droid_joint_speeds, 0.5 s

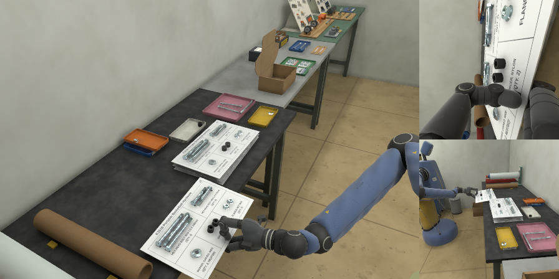R joints 87 55 -117 135 35 -59 -113, 775 -124 41, 94 29 -20, -19 -6 -98, 0, tips 0 32 121, 15 40 178, -15 40 178. Torso joints 457. Base. Camera 233 411 881, 60 -58 -55, -71 -70 -2

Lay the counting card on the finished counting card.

[0.01, 0.00, 0.00, 0.01, -0.02, 0.00, 0.02, 1.00, 0.000, -0.004, 0.018, 0.000, 0.026, 0.003, 0.000, 0.025, 0.003, 0.000, 0.000, 0.000, 0.000]
